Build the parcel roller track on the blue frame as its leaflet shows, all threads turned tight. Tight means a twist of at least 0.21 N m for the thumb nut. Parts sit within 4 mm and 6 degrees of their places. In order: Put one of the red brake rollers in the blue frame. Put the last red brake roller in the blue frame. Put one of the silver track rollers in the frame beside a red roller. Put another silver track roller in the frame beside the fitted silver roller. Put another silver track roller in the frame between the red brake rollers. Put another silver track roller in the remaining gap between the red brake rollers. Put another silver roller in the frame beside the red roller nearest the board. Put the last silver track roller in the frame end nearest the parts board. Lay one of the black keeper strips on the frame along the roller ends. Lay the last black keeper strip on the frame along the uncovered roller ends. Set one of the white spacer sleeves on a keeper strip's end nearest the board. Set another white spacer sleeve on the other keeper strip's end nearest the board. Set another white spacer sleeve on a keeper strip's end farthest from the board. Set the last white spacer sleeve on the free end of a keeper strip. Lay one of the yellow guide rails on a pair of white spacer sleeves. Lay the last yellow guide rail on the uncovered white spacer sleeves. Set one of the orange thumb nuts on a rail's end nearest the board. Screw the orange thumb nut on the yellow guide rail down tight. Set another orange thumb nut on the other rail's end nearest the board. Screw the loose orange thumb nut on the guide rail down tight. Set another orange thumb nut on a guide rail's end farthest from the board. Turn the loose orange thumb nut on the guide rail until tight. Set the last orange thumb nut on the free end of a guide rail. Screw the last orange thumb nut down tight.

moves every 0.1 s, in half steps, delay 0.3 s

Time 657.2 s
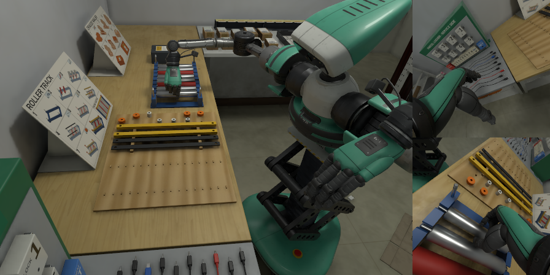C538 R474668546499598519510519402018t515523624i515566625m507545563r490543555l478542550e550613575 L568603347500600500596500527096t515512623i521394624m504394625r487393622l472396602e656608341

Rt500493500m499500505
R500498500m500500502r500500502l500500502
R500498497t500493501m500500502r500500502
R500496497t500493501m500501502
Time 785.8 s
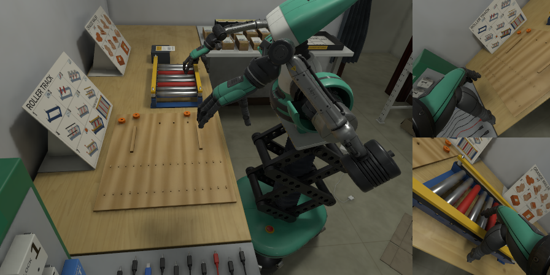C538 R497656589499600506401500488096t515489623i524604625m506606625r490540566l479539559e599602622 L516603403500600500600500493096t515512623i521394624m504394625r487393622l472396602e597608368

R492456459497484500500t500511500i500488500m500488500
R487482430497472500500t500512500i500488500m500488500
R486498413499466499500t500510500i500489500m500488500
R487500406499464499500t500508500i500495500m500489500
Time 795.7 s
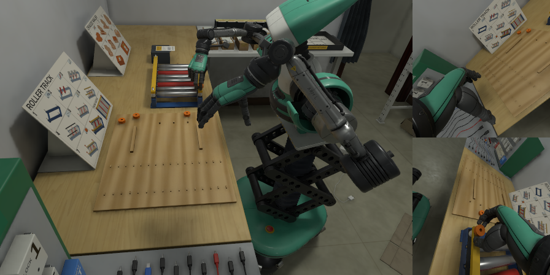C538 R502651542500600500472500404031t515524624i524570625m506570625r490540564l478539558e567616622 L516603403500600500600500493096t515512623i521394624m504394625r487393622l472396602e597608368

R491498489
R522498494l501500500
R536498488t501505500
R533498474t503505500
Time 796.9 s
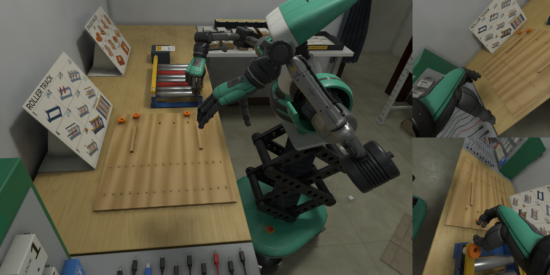C538 R498651531500600500472501404027t517529623i524570625m506570625r490541566l479539559e556620618 L516603403500600500600500493096t515512623i521394624m504394625r487393622l472396602e597608368

R528502532t500489502
R540502516t503488502
R542500493500500500500t507490502
R536498476t508496501
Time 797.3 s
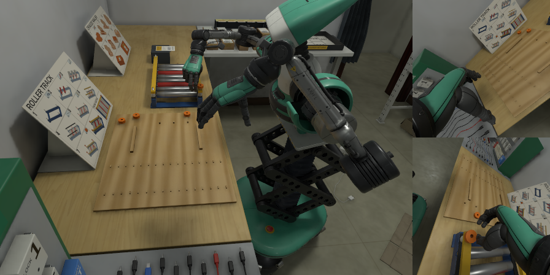C538 R497651538500600500472500404025t511530623i524570625m506570625r490540566l479539559e559619619 L516603403500600500600500493096t515512623i521394624m504394625r487393622l472396602e597608368

R519500463t507501501
R499500458t505505500
R475500465t501506500
R461502480t499508499
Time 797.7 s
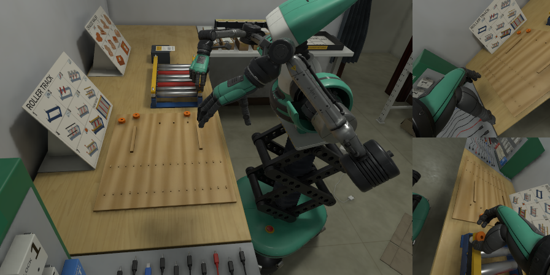C538 R504651537500600500472500404039t515516625i524570625m506570625r490540566l479539559e564617621 L516603403500600500600500493096t515512623i521394624m504394625r487393622l472396602e597608368

R461502507t495507499
R467500532t492504499
R486500544t491499500
R508502546t493494501
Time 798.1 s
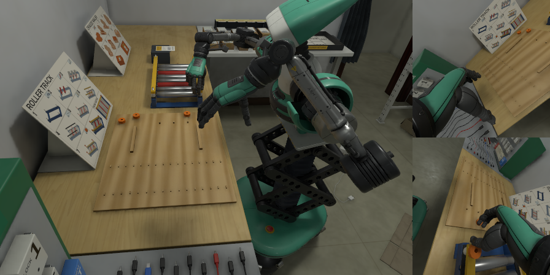C538 R499651530500600500472500404031t522524625i524570625m506570625r490541566l479539559e556621618 L516603403500600500600500493096t515512623i521394624m504394625r487393622l472396602e597608368

R528502535t496491501
R539502517t500489502
R541502495t504491502
R536500476t508495501
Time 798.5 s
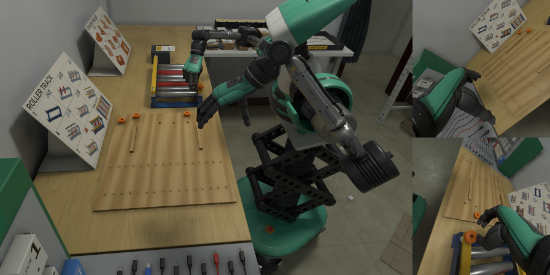C538 R497651538500600500471500404024t511531623i524570625m506570625r490540566l479539559e559620619 L516603403500600500600500493096t515512623i521394624m504394625r487393622l472396602e597608368

R519500463t510501501
R499500458t509506500
R478500462t506511499
R461502477t501513499
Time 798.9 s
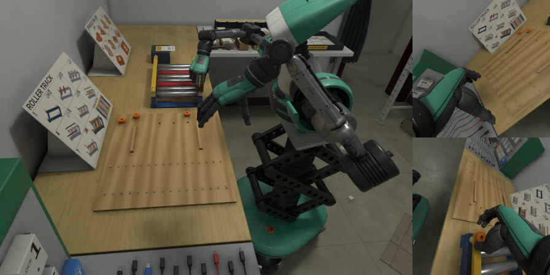C538 R504651537500600500472500404041t510514625i524570625m506570625r490540566l479539559e564617621 L516603403500600500600500493096t515512623i521394624m504394625r487393622l472396602e597608368

R459500505t497511498
R467500532t494506499
R489502544t494501500
R508502544t494496501
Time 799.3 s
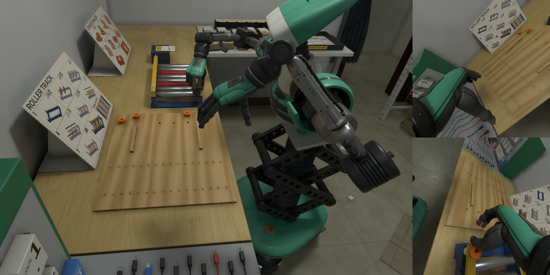C538 R499651530500600500472500404031t522525624i524570625m506570625r490541566l479539559e556622618 L517603403500600500600500493096t515512623i521394624m504394625r487393622l472396602e597608368

R526502533t496491502
R540502519t500487503
R544502497t505486503
R539500476t511490502
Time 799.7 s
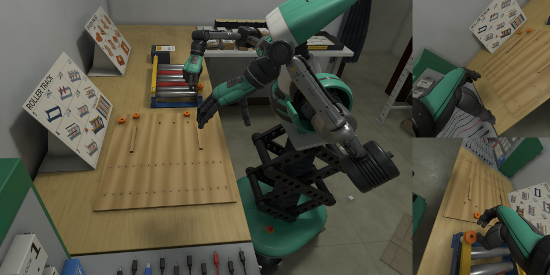C538 R497651538500600500472500404020t512535622i524570625m506570625r490540566l479539559e559620619 L516603403500600500600500493096t515512623i521394624m504394625r487393622l472396602e597608368

R522500463t512498501
R500500456t510504500
R478502462t506508500e454516481
R461502477t501510499
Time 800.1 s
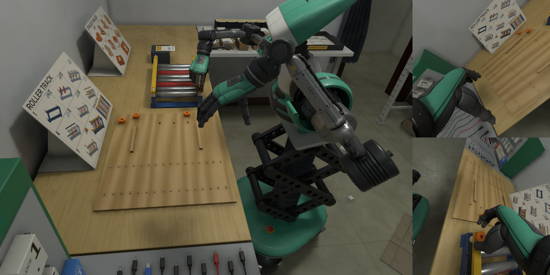C538 R504651537500600500472500404041t512515625i524570625m506570625r490540566l479539559e564618621 L516603403500600500600500493096t515512623i521394624m504394625r487393622l472396602e597608368

R459500505t497510499
R468500531t494506499
R487500543t493501500
R508502546t491495501
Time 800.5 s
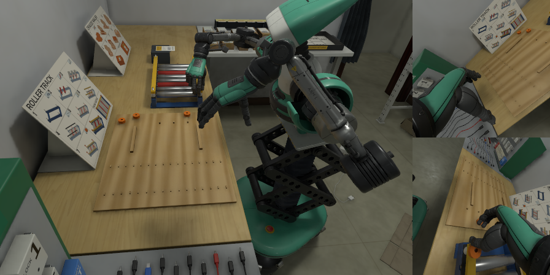C538 R499652530500600500472500404032t524523624i524570625m506570625r490540566l479539559e556621618 L517603403500600500600500493096t515512623i521394624m504394625r487393622l472396602e597608368

R529504542t493489502
R541502533t497484504
R533502517t503482504
R517500505t507489502
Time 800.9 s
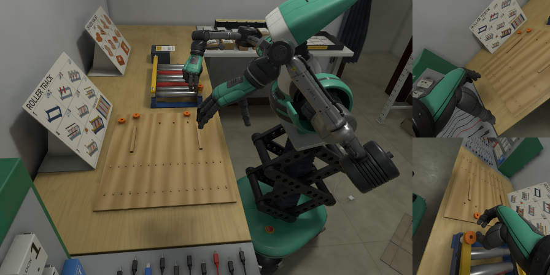C538 R497651538500600500471500404018t513538621i524570625m506570625r490540566l479539559e559620619 L516603403500600500600500493096t515512623i521394624m504394625r487393622l472396602e597608368

Rt504498500
Rt503503500
hold
Rt501504500
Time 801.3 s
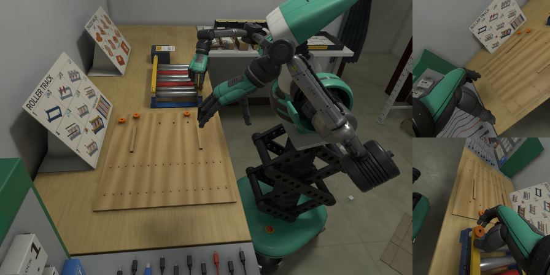C538 R502652541500600500472500404036t513519625i524570625m506570625r490540566l479539559e566617622 L517603403500600500600500493096t515512623i521394624m504394625r487393622l472396602e597608368

R499498499
R480500492
R467500485
R490500490
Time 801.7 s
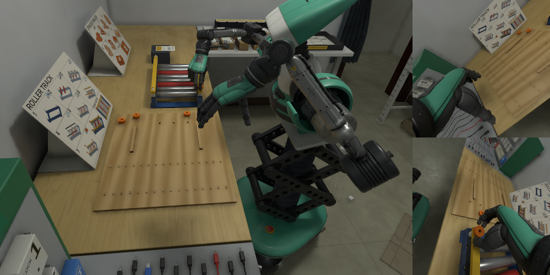C538 R502652541500600500472500404032t515523625i524570625m506570625r490540566l479539559e566617622 L516603403500600500600500493096t515512623i521394624m504394625r487393622l472396602e597608368

R523500497t499504499
R538500489t500505499
R533500474t503505499
R517498461t505507499
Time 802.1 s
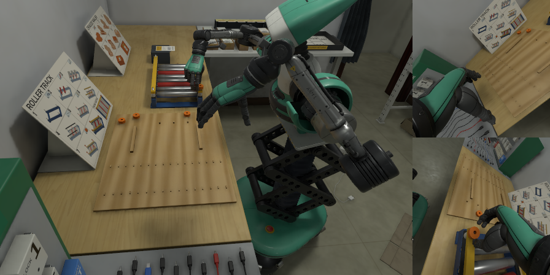C538 R499652540500600500472500404035t514521625i524570625m506570625r490540566l479539559e562619620 L516603403500600500600500493096t515512623i521394624m504394625r487393622l472396602e597608368

R499498455t504511499
R476500461t501512498
R458502477t498511498
R458500507
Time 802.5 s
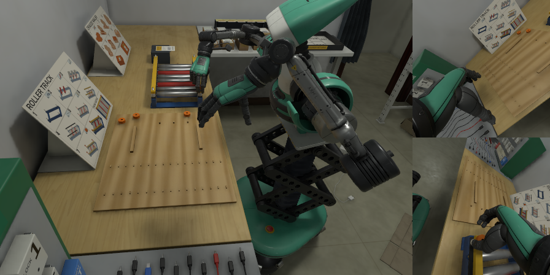C538 R504652535500600500472500404038t517518625i524570625m506570625r490540566l479539559e563618621 L517603403500600500600500493096t515512623i521394624m504394625r487393622l472396602e597608368

R470500529t498499500
R491500541t499495501
R511500541t499493502
R529500536t500490502
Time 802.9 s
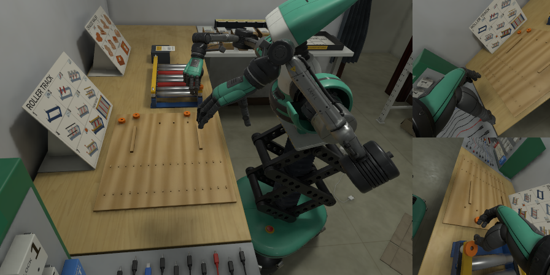C538 R496652532500600500472500404026t516530623i524570625m506570625r490540566l479539559e555622617 L516603403500600500600500493096t515512623i521394624m504394625r487393622l472396602e597608368

R540500527t503490502
R532500513t506492501
R513498504t506496501
Rt501501500
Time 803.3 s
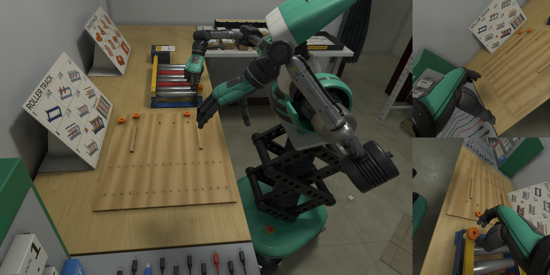C538 R499652540500600500472500404030t510525624i524570625m506570625r490540566l479539559e562619620 L516603403500600500600500493096t515512623i521394624m504394625r487393622l472396602e597608368

Rt499503500
hold
Rt499502500
R500498500
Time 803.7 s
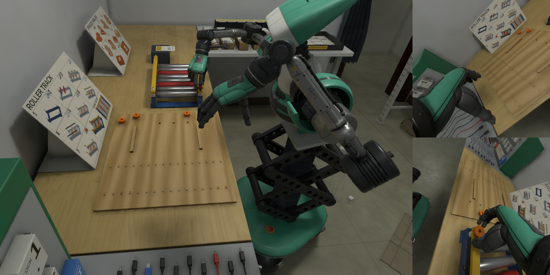C538 R502652541500600500472500404035t516521625i524570625m506570625r490540566l479539559e566617622 L516603403500600500600500493096t515512623i521394624m504394625r487393622l472396602e597608368

R487498505
R475498506
R473500497
R478502485
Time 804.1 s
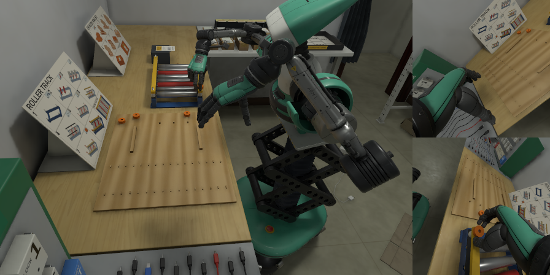C538 R501652541500600500472500404032t515523625i524570625m506570625r490540566l479539559e566617622 L516603403500600500600500493096t515512623i521394624m504394625r487393622l472396602e597608368

R497500483
R517500491
R527498498
R528500499t502501500
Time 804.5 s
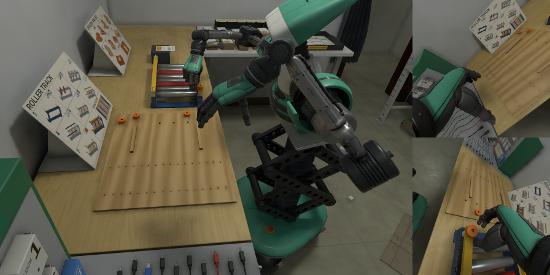C538 R496652540500600500472500404032t515523625i524570625m506570625r490540566l479539559e561620620 L516603403500600500600500493096t515512623i521394624m504394625r487393622l472396602e597608368

R527500492t505502500
R525498485t506504499
R526498484t507506499
R524498487t507509499
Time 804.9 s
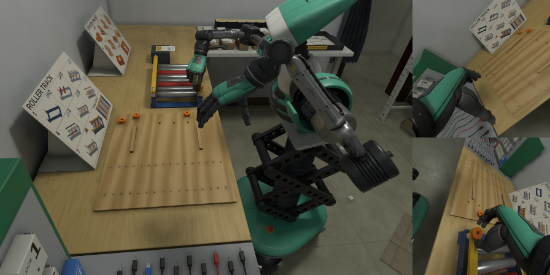C538 R501652540500600500472500404035t510521625i524570625m506570625r490540566l479539559e563618621 L516603403500600500600500493096t515512623i521394624m504394625r487393622l472396602e597608368

R510498504t505509499
R495500523t500502500
R482500525t498499500
R478500515t497498500
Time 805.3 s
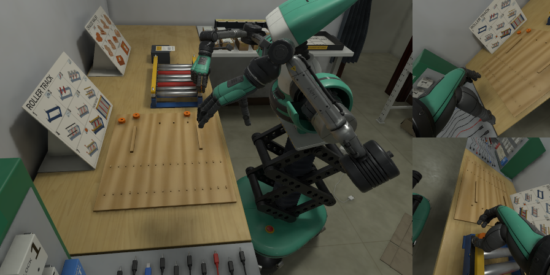C538 R506652537500600500472500404031t517525624i524570625m506570625r490540566l479539559e566617622 L516603403500600500600500493096t515512623i521394624m504394625r487393622l472396602e597608368

R483500506
hold
hold
hold
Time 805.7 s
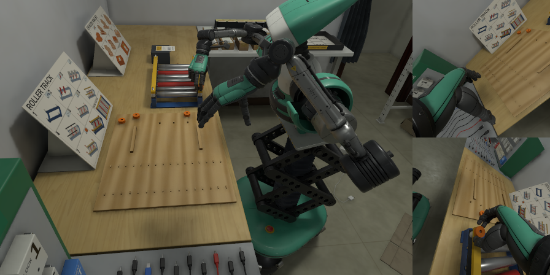C538 R502652541500600500472500404031t516525624i524570625m506570625r490540566l479539559e567617622 L516603403500600500600500493096t515512623i521394624m504394625r487393622l472396602e597608368

R499496501t500497500i500502500m500502500
R494492503500496500500
R496494502500480500500
R499498499500460500500e469512490
